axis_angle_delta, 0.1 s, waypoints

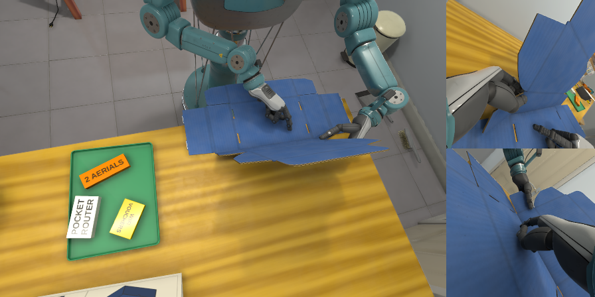R 468 -1 808, 43 8 -90, 73 56 40, 0, tips 33 78 93, 29 110 121, 6 41 64. L 571 109 877, -25 -94 -24, -94 18 29, 0, tips 17 -47 120, 20 -60 124, 4 -58 124. Base. Camera 719 -303 1449, -28 19 -94, 23 97 12

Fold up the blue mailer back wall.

right position: -0.2 -0.2 -1.3; rotation: -0.68 0.72 0.15 1.7; thumb: 0.1 -0.7 0.8; index: 0.1 -0.4 0.2; middle: 0.0 0.0 0.0
left position: -1.2 0.3 0.1; rotation: -0.15 -0.84 -0.52 8.6; gripper: 0.1; thumb: 0.1 -1.1 -0.5; index: 0.0 1.1 -0.4; middle: 0.0 0.8 -0.3
base: 0.0 0.0 0.0
